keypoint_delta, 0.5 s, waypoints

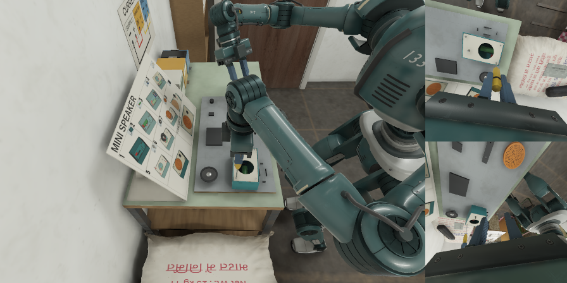R 83 469 626, 30 87 -40, 79 1 61, 37. L 53 490 336, 0 100 0, -7 0 -100, 16. Base. Camera 1489, -2 78 62, 100 3 0

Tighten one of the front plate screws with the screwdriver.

R500500500 L500498499519501526481500476 B500500500
